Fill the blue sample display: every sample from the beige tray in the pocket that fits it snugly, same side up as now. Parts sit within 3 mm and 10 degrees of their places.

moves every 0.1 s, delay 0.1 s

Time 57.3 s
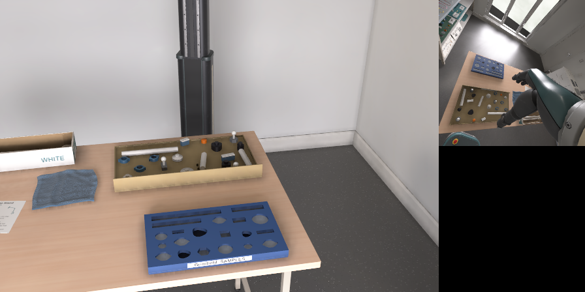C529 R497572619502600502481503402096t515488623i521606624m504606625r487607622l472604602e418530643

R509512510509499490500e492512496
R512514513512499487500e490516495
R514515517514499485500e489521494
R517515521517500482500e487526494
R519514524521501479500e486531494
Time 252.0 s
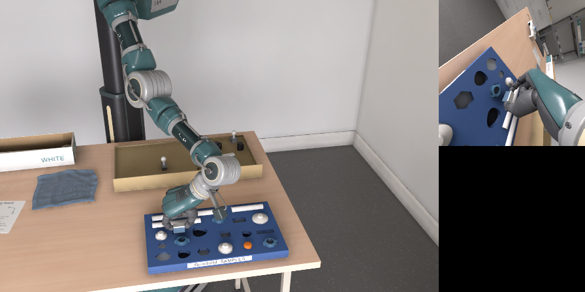C529 R475702505495594534402501482014t515527624i515567625m506545563r490543556l478542551e455626556

R498501504
R498501503
R499502502
R499503502
R500503501
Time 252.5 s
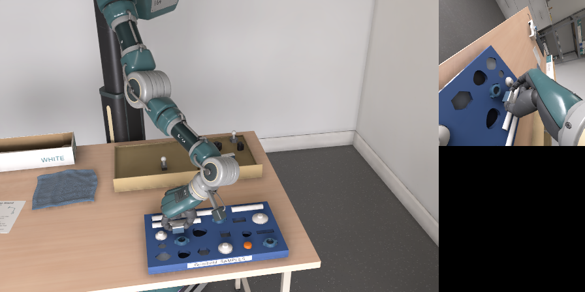C529 R475703506494594534402501482014t514527624i515567625m506545563r490543556l478542551e455627556

R500503501
R500503501
hold
hold
hold
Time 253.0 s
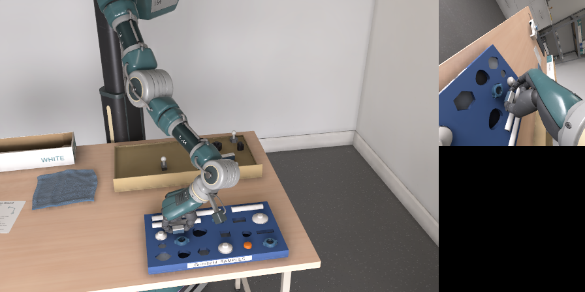C529 R475704506494594534402501482014t514527624i515567625m506545563r490543556l478542551e456626556

hold
Rt501508498i501491498
Rt500503500i500497500
Rt500499500i500501500
Rt500499500i500501500
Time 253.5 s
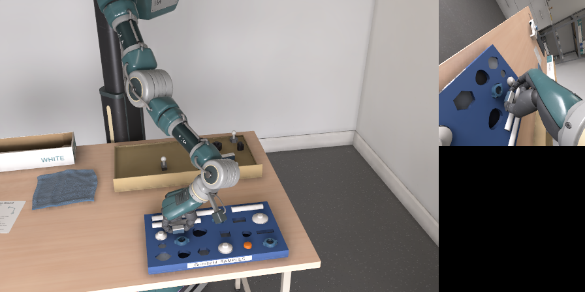C529 R475704506494594534402501482015t514526624i514568626m506545563r490543556l478542551e456626556

Rt500498500i500502500
Rt500498500i500502500
Rt500498500
Ri500502500m500499503r500499502l500499501
Rt501499500m500498507r500499504l500499503
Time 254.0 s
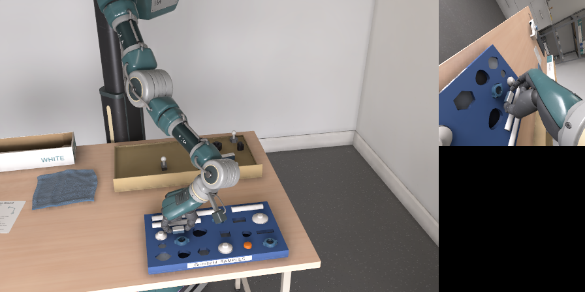C529 R475704506495594534402501482019t514523624i514571626m506545563r490542556l478541551e456626556

Rm500498507r500497505l501497504
Rm500500506r500499506l501499505
Rt501499501m500500505l500500503
Rm500500502r500501503l500500503
Rt500499500m500500502r500500502
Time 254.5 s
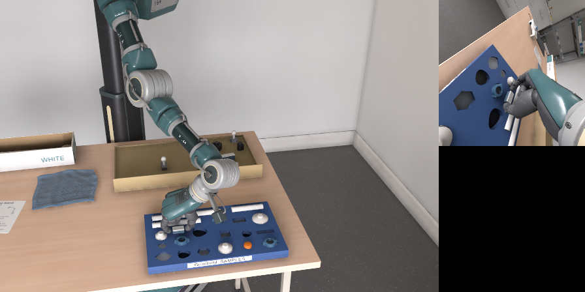C529 R475704506495594534402501482020t515522625i515572626m506543573r490541564l479539558e456626556

Rm500501502r500500502l500500502
Rl500500502
hold
R499498502
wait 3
R499493502t500499500i500501499
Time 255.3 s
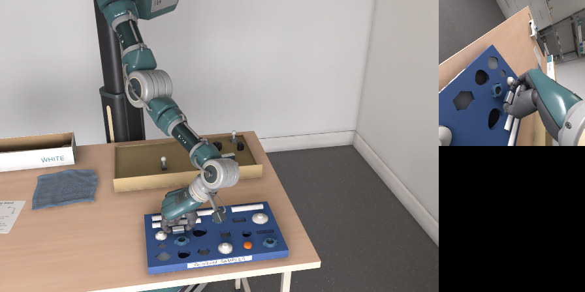C529 R475704506495594534402501482021t515522624i515572626m506544574r490541566l478539560e455626556

R499487502
R499484502500497500500i500501500
R499483503499494500500
R499482508495489499500
R498481515492483498500e470525525
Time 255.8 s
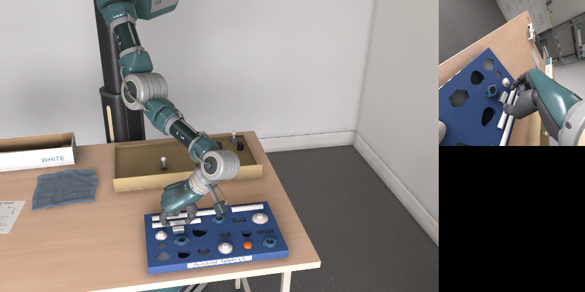C529 R475697506493594532403501476023t515521624i515574625m506544574r490541566l478539560e448632560

R497480519491481498500e471526532
R495483523489478496500e464524534
R494488529488472495500e449520534
R493492534489468495500e442513529
R494496533493466496500e443506521
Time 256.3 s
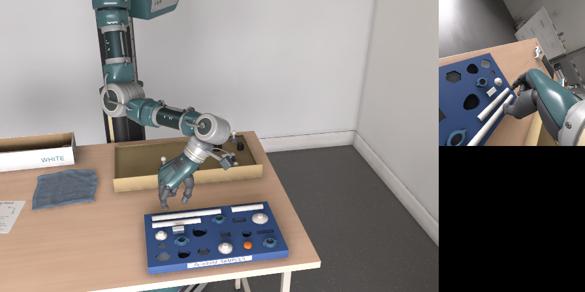C529 R472689517491599509422499437023t515521624i515574626m506544574r490541566l478539560e424644577

R495499531496466499500e448499513
R496500530499467502500e453493506
R496500529500468504500e458489500
R496501528500468506500e462487495
R496501528500467507500
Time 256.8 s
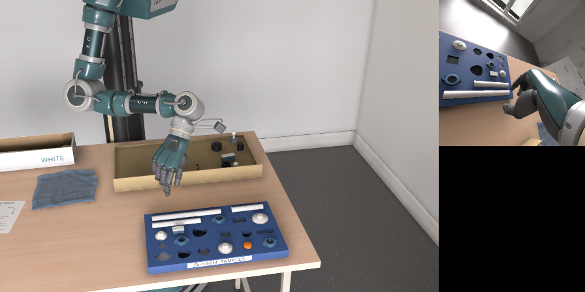C529 R469688531488599499468495406023t515521624i515574626m506544574r490541566l478539560e403641580

R496500527500467507500
R495500527499468508500
R495500528498468508500
R495500529498468508500e476479483
R495500529497468508500e479478481
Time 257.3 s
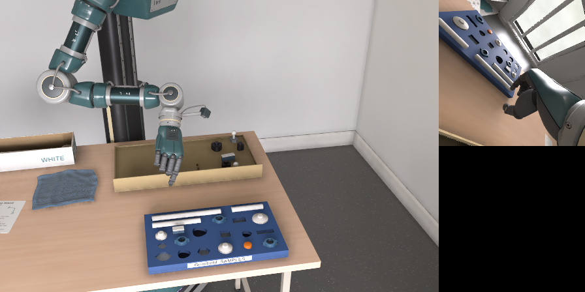C529 R466688546477596485535494406023t515521624i515574626m506544574r490541566l478539560e385630573

R495501530496468508500e482478483
R494501531496468507500e484478484
R494501533496468507500
R493502535495468507500
R492505538496468506500
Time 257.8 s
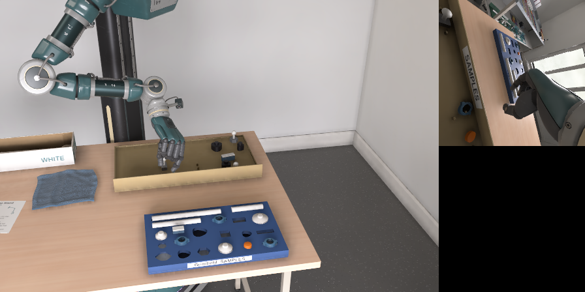C529 R463688562479591464582496443023t515521624i515574626m506544574r490541566l478539560e377620566

R491510539498469505500
R493519530500478503500
R497530514
R500531503501498500500e505508505
R501524500e506507503
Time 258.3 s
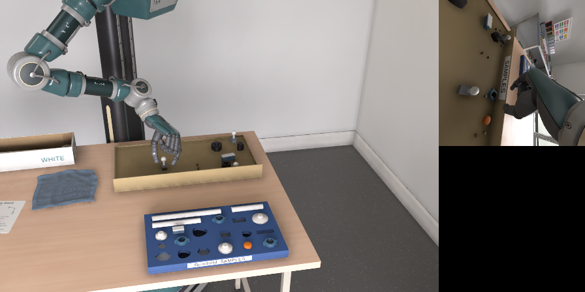C529 R460698576489589455598501478023t515521624i515574626m506544574r490541566l478539560e376620566

R501515499e503504502
Re501502501
hold
hold
hold
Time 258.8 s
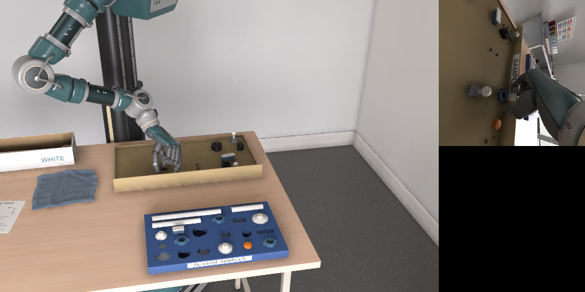C529 R460703575490589456598501479023t515521624i515574626m506544574r490541566l478539560e376621567

hold
hold
R501501500
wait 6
R501505501
R501510501
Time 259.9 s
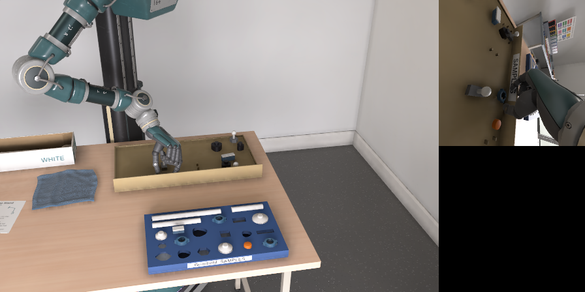C529 R460704575490589456598501478023t515521624i515574626m506544574r490541566l478539560e377621567

R501511501
R500510501
R500507501
R500505501
hold
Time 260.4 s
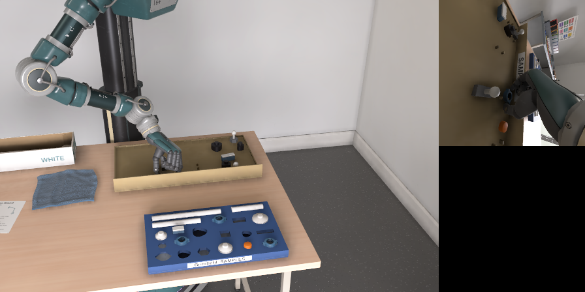C529 R460709575490589456598501478023t515521624i515574626m506544574r490541566l478539560e377623569

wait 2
Rt500505500i500494500
hold
Ri500494500
Rt500504500i500493500
Ri500493500
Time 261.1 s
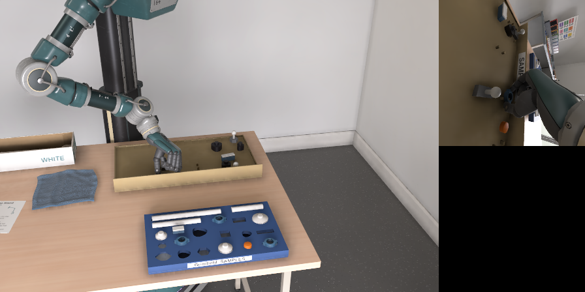C529 R460709575490589456598500479016t515525624i515569626m506544574r490541566l478539560e378623569

Rt500501500i500497499
Rt500503499i501494498m500500499l500500499
Rt501507498i502491497m500500497r500500497l501500497
R501493501i501492498
R501481501t501506499i501495499m500500497r500500497
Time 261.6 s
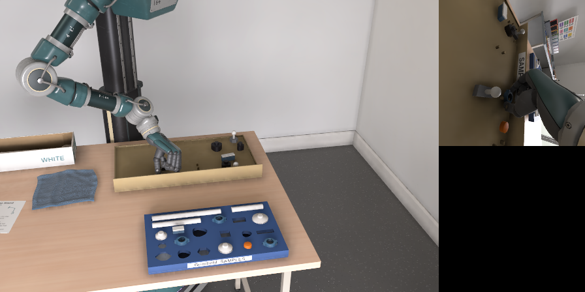C529 R460709575490589456598501479014t515526624i515565625m506544573r490541564l479539558e377623568

R501467500t500505499i500496499m500500497r500500497l500500498
R501456498499500500500m500500497e494481482
R501459485m500500497r500501498l500501498
R503475464500502500500t501505499
R505490448500504500500i501495499
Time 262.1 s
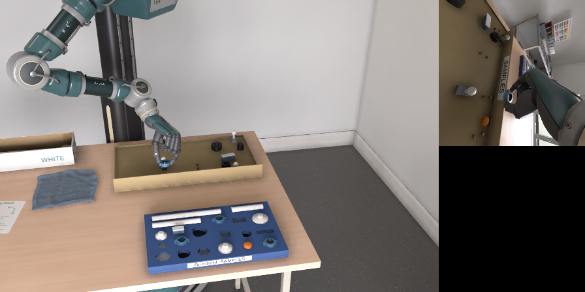C529 R460691571490589455598500478014t515526624i515566625m507544568r490541561l479540555e375613558

R506496442500504500500
R506498442500505500500
R505499443500505500500
R505499443499506500500
R505498443499506500500e510484482
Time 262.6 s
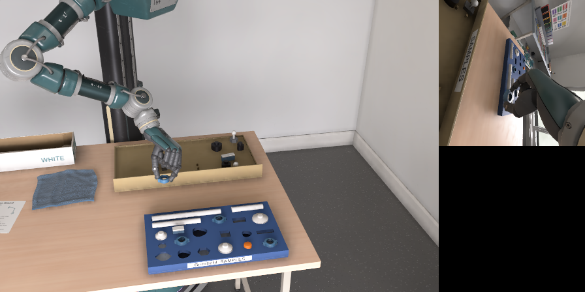C529 R463690540486589457595501470014t515526624i515566625m507544568r490541560l479540555e379602546

R504499443500506500500
R504499442500506500500
R505499443500505500500
R505498443499505500500
R504503446499505499500
